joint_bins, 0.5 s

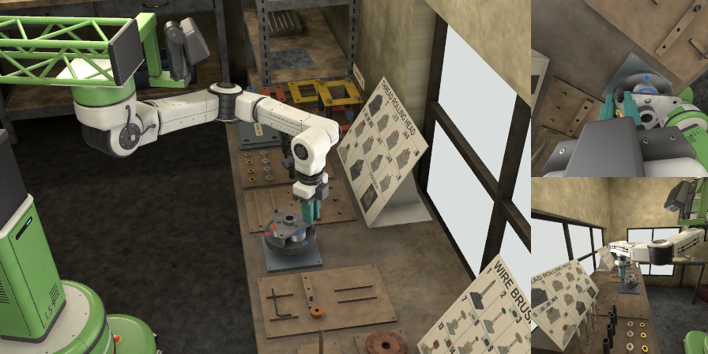R joints -64 77 90 96 -77 -91 -4, 788 108 920, 0 0 -100, -47 -88 0, 18. Torso joints 429. Base. Camera 944 -1156 1962, -17 80 -58, 98 18 -5

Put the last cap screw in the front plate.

138 131 123 132 124 123 88 50 128 128 128 128
